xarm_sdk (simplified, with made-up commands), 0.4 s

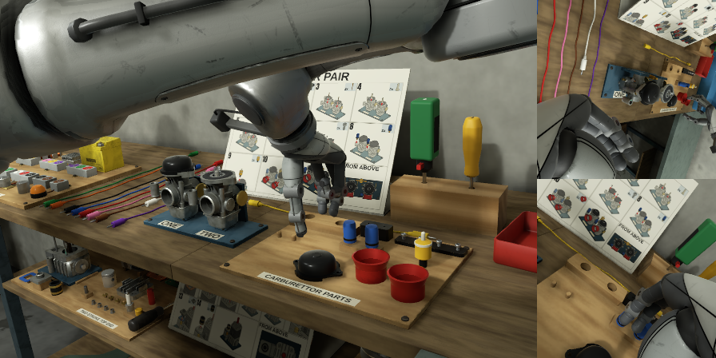R 558 -233 920, 0 0 -100, 100 3 0, 68, tips 12 9 134, 26 93 136, 6 93 135, -11 43 71. L 576 361 1089, -58 -80 18, -27 39 88, 22, tips 15 -31 134, 25 -69 136, 6 -70 135, -11 -70 131. Base. Camera -33 -636 1204, 74 60 -30, 61 -79 -8
right.set_servo_cartesian([557.9, -233.1, 920.2, 179.8, 0.0, 91.7])
right.set_gripper_position(557)
right.move_thumb(11.7, 8.6, 134.0)
right.move_index(25.8, 92.8, 135.8)
right.move_middle(6.5, 92.8, 135.2)
right.move_ring(-10.8, 43.3, 71.1)
left.set_servo_cartesian([576.0, 360.6, 1088.9, 78.5, -26.0, -30.7])
left.set_gripper_position(180)
left.move_thumb(15.4, -31.4, 134.4)
left.move_index(24.8, -69.0, 135.6)
left.move_middle(6.3, -70.0, 135.4)
left.move_ring(-11.2, -70.2, 131.3)
base.move(0.0, 0.0, 0.0)

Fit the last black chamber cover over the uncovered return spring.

right.set_servo_cartesian([560.4, -232.0, 881.2, 180.3, 0.2, 91.7])
right.set_gripper_position(555)
right.move_thumb(11.5, 7.9, 134.0)
right.move_index(25.8, 93.5, 135.7)
right.move_middle(6.4, 92.3, 135.2)
right.move_ring(-10.8, 43.4, 70.5)
left.set_servo_cartesian([575.9, 360.6, 1089.0, 78.5, -26.0, -30.7])
left.set_gripper_position(181)
left.move_thumb(15.5, -31.8, 135.2)
left.move_index(24.8, -69.2, 135.6)
left.move_ring(-11.2, -70.5, 131.3)
base.move(0.0, 0.2, 0.0)
